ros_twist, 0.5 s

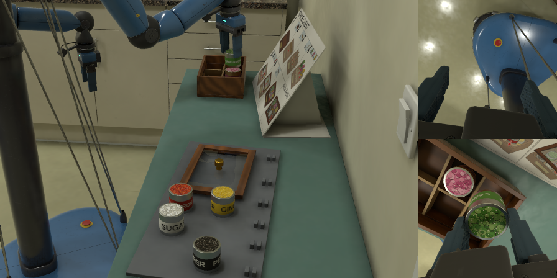R 572 -112 994, 7 2 -100, 24 -97 0, 51. L 165 216 827, 0 0 -100, 0 -100 0, 94. Base. Camera -162 -1616 1542, 35 81 -46, 92 -40 1

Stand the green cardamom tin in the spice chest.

right_twist: {linear: {x: 0.101, y: 0.184, z: -0.013}, angular: {x: -0.03, y: 0.13, z: 0.07}}
right_gripper: {position: 0.041}
left_twist: {linear: {x: 0.000, y: 0.000, z: 0.000}, angular: {x: 0.00, y: 0.00, z: 0.00}}
left_gripper: {position: 0.094}
cmd_vel: {linear: {x: 0.000, y: 0.000}, angular: {z: 0.000}}
